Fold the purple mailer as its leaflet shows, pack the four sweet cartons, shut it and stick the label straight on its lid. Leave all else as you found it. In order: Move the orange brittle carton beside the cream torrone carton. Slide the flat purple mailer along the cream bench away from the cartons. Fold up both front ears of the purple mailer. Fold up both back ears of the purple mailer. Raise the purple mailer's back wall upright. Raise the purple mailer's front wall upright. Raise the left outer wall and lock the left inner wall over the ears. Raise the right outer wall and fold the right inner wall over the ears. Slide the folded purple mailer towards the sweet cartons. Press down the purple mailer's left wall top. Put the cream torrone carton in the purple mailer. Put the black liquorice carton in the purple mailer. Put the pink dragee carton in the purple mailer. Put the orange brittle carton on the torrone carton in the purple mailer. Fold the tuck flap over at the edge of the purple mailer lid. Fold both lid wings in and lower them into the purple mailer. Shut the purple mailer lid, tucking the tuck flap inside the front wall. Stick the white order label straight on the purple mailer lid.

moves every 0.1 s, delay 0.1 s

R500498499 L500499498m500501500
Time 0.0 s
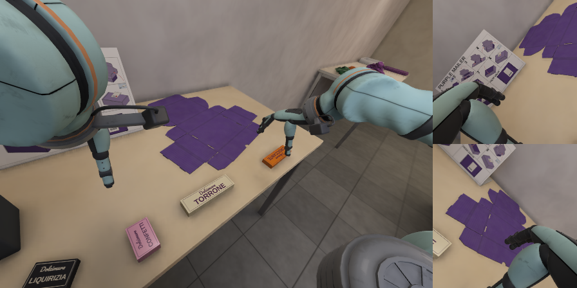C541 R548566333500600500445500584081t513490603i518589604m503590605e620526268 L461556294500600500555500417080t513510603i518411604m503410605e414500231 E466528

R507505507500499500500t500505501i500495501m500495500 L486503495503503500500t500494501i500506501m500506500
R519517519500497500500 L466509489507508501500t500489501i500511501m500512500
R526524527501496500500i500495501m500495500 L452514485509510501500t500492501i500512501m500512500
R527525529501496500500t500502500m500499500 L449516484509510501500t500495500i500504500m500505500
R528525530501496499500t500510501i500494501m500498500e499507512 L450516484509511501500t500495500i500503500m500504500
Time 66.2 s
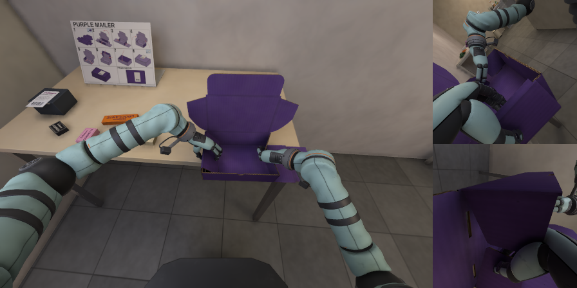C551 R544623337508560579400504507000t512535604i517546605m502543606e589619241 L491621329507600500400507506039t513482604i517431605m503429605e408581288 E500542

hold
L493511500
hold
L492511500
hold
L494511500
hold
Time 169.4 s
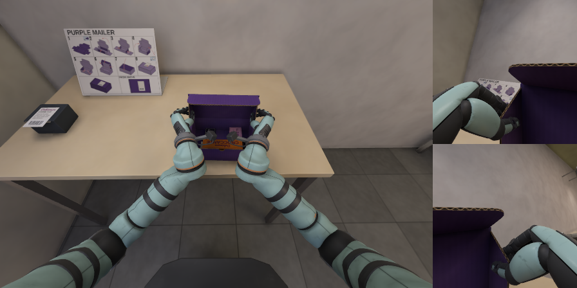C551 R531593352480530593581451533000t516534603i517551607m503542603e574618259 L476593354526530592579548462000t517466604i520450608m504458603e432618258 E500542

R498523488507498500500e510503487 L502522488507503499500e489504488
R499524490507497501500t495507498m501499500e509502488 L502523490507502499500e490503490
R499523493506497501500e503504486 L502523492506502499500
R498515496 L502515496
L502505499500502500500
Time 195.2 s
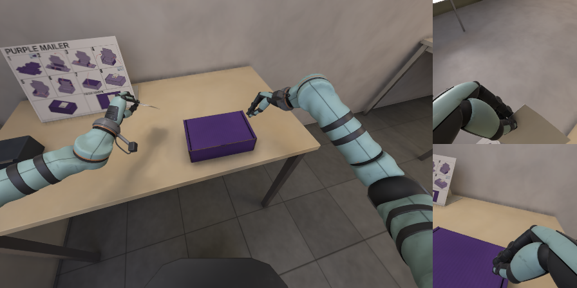C551 R528594356443582492486500599000t513534604i518542605m504541605e597587281 L433585357515549586492587452000t513465604i518458605m503455605e374572255 E500542

Lt500493497m501503498
hold
hold
Ri500498499
hold
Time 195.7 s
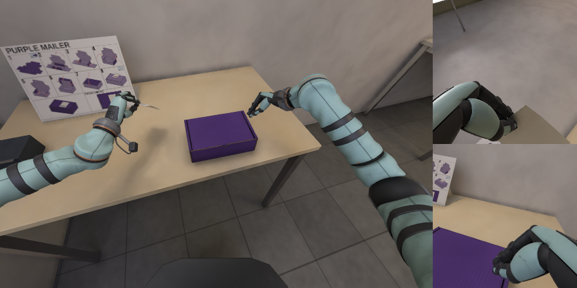C551 R529594356443582492486500599000t513534604i518542605m504541605e597587280 L433585357515549586492587452000t513466603i518458605m504455604e374571255 E500542

hold
R498500503501492498500t500504499 L521498498499497500500
R496501506502484497500 L542498497499494500500
R496502508502482496500 L549498498498492500500e530526531
R496502509502482496500t501504499 L549498498498492500500e535526531
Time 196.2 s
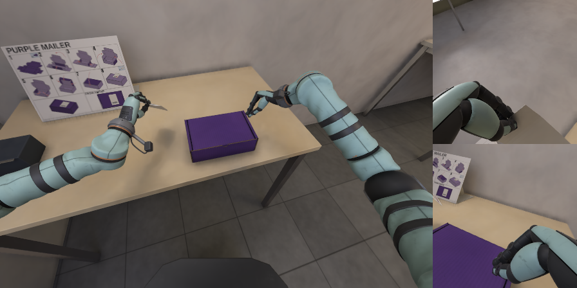C551 R528595358448584485471499596000t512533605i518540605m504541605e595586283 L444585357510550586495587451000t513466603i518458605m504455604e379577260 E500542

R495502508503481496500 L549498496498493500500e540529529
R495501507503482496500 L548498496498493500500e545529526
R494501506502482496500 L547498497498493500500e551526524
R494501507502482496500t500503499i500501500 L547498497498492500500e554523521
R495502507503482496500 L547498497498492500500e557520518
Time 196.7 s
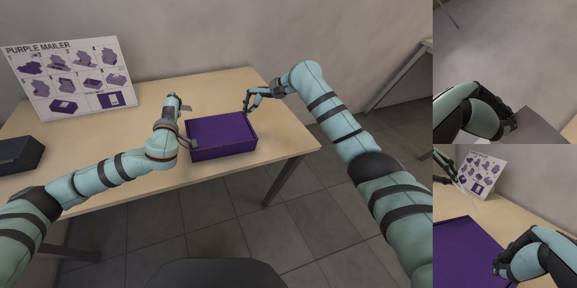C551 R525597362462588472439499579000t512533605i518540605m504541605e585580291 L470585356497553585503585447000t513466603i518458605m504455604e401592275 E500542

R495501506503483496500 L548498497499493500500e559515515
R496500503502490497500t501504498 L547498497499493500500e559510511
L547498497498493500500e560505508
L548498496498493500500e560501505
R501498498500500500500 L545498496499493500500e555497502
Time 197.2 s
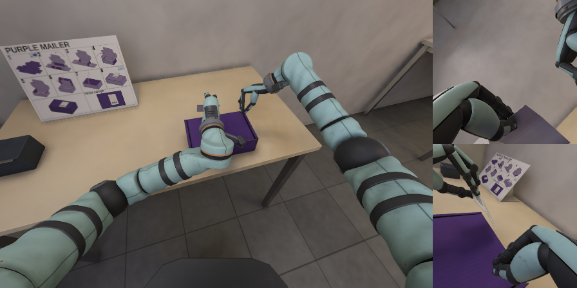C552 R523599365472591468425500566000t512533604i518540605m504541605e576574296 L496585355485556581510583445000t513466603i518458605m504455604e434599282 E500542

Rt500504499 L527498497499496500500t501492498i499507497
hold
L498498499
hold
hold
